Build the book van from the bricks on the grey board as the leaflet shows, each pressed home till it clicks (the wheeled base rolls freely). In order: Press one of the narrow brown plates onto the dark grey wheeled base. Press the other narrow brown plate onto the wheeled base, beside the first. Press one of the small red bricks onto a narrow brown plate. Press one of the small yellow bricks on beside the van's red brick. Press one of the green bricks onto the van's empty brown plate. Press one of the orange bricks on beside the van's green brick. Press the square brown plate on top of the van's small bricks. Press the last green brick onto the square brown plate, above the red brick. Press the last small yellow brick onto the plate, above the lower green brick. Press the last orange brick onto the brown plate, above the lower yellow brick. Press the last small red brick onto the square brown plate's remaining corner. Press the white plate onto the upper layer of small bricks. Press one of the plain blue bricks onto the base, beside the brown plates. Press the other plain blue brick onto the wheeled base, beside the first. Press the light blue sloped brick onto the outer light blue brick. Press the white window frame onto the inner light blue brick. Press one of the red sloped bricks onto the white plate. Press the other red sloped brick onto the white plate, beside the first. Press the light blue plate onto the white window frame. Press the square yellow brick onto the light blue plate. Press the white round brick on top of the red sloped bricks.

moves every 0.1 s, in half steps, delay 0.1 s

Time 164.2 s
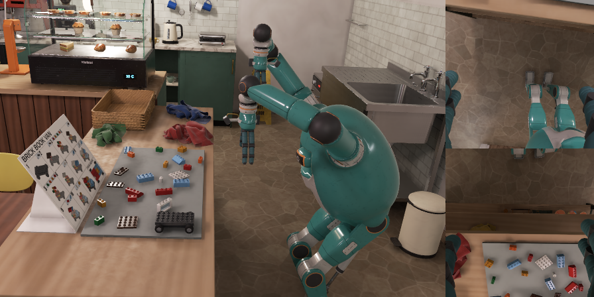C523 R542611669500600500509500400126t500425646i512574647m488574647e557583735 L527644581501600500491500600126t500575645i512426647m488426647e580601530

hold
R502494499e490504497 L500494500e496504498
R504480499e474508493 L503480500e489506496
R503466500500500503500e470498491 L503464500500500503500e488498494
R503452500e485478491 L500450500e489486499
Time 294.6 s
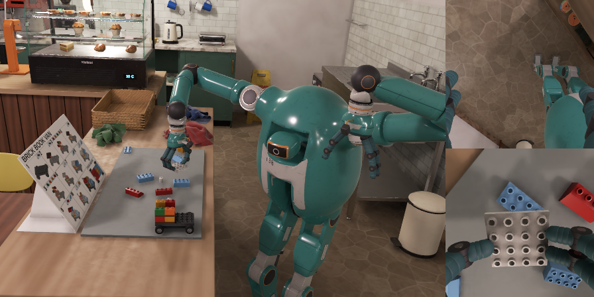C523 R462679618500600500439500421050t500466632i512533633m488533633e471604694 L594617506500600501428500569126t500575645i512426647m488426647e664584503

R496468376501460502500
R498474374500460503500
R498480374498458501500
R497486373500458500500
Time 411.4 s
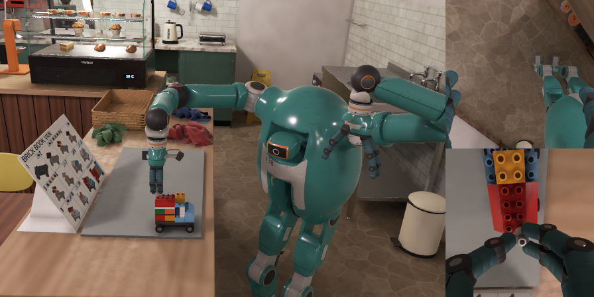C523 R455662543500600500506500400005t500488645i512510646m488510646e463608617 L594617505500600501428500569126t500575645i512426647m488426647e664584502

R502512503
R501510502
hold
hold
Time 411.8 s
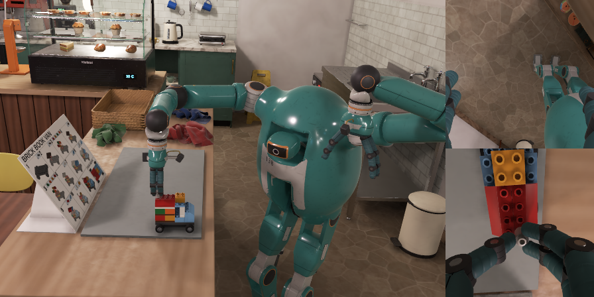C523 R455665543500600496506496400005t500488645i512510646m488510646e462609619 L594617506500600501428500569126t500575645i512426647m488426647e664584502

hold
hold
R498504501497498500500
R498508501
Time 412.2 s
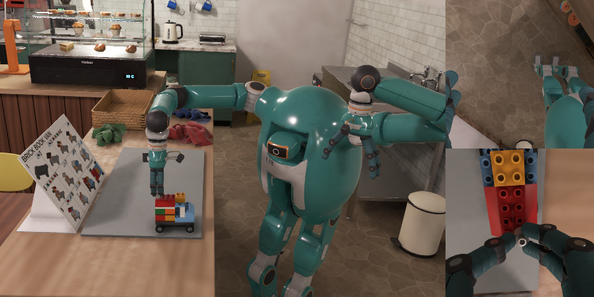C523 R455665543501600496506496400005t500488645i512510646m488510646e462609619 L594617506500600501428500569126t500575645i512426647m488426647e664584502

R500510500497500500500
R500510500
hold
hold
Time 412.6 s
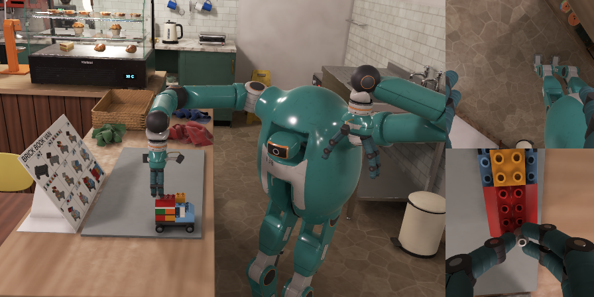C523 R455665543501600494506494400005t500488645i512510646m488510646e461610621 L594617506500600501428500569126t500575645i512426647m488426647e664584502

R499502498t500506498i500496499m500496499
R499498498t500502500i500499500m500499500
R500496500t500499500i500501500m500501500
R500492500t500498500i500502500m500502500
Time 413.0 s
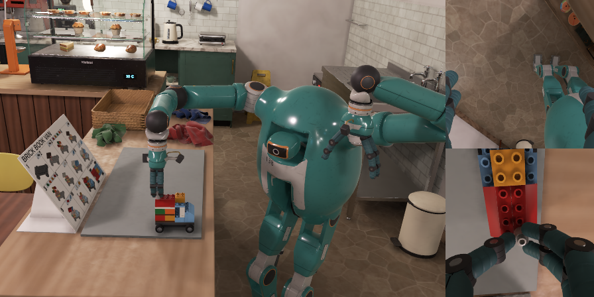C523 R455665543501600494506494400006t500487646i512510647m488511647e461610620 L594617506500600501428500569126t500575645i512426647m488426647e664584502

R500474500t500497499i500503499m500503499
R500460500t500496500i500505500m500505500
R500470500t500487500i500514500m500513500
R498488501t500489500m500512500
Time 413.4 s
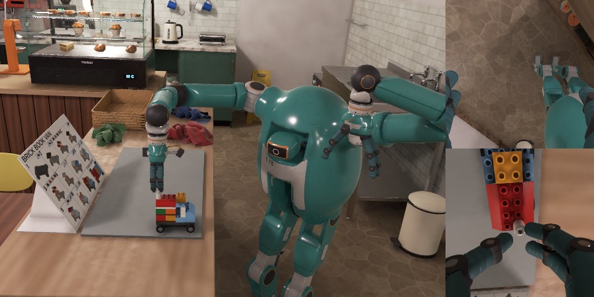C523 R455659543501600494506494400019t500481645i512517647m488517647e462607620 L594617506500600501428500569126t500575645i512426647m488426647e664584502

R497496500
Rm500504500
hold
hold
R506484508t500496500i500505500m500505500
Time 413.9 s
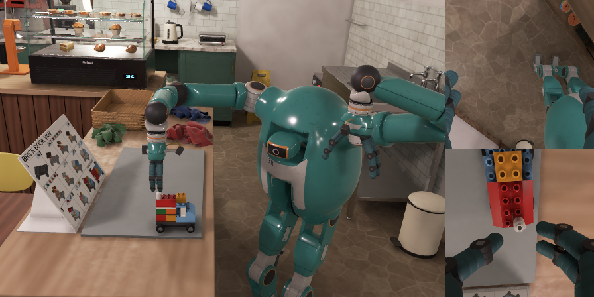C523 R455658543501600494506494400035t500473645i512525646m488525646e462607620 L594617506500600501428500569126t500575645i512426647m488426647e664584502

R515468519t500487500i500513500m500513500e496476518
R528458536t500480500i500520500m500521500
R542456553t500475500i500525500m500525500
R548458564t500476500i500526500m500526500
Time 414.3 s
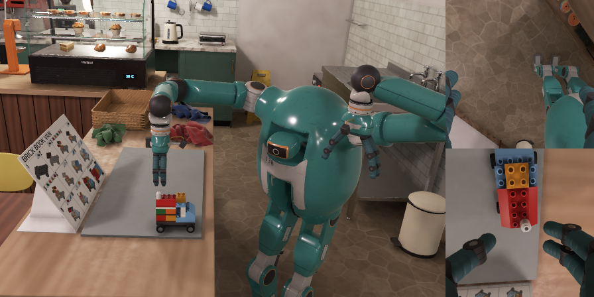C523 R460651549500600494506494400066t500458645i512541647m488541647e460601628 L594617505500600501428500569126t500575645i512426647m488426647e664584502

R548464564t500473500i500527500m500526500
R540476555t500480500i500520499m500520499
R530484538t500488499
R515492519
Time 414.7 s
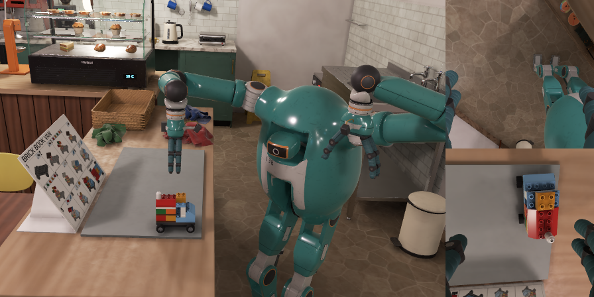C523 R469644561500600493506493400126t500427646i512572647m488571647e459598638 L594617506500600501428500569126t500575645i512426647m488426647e664584502

Rt500498500i500502500
R500500500502500499500t500499500i500501500
hold
hold
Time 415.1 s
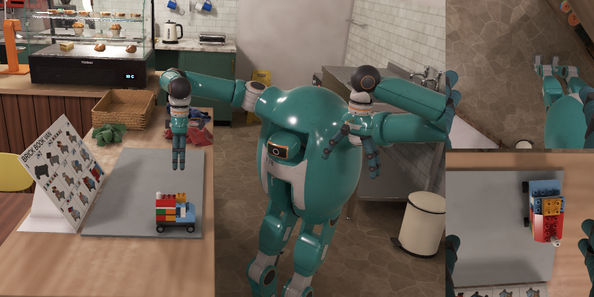C523 R470643563500600494506494400126t500424645i512574646m488573646e459598639 L594617505500600501428500569126t500575645i512426647m488426647e664584502

hold
hold
hold
hold
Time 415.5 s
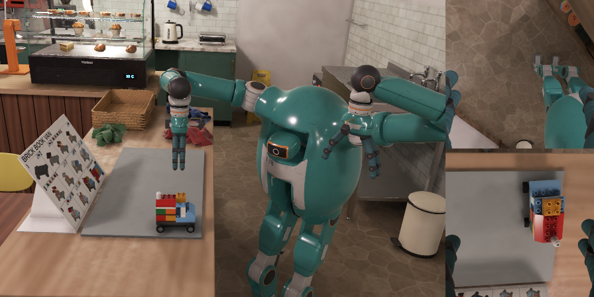C523 R470643563500600494506494400126t500425645i512574646m488573646e459598639 L594617506500600501428500569126t500575645i512426647m488426647e664584502

hold
hold
hold
hold
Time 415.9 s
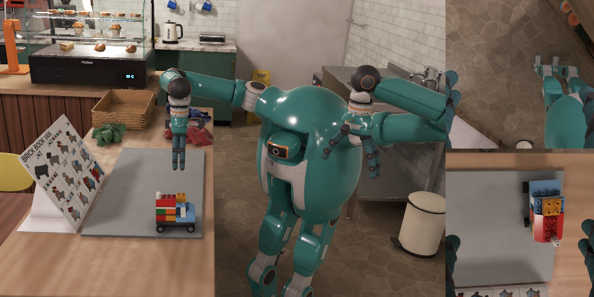C523 R470643563500600494506494400126t500425645i512574646m488573646e459598639 L594617506500600501428500569126t500575645i512426647m488426647e664584502

done
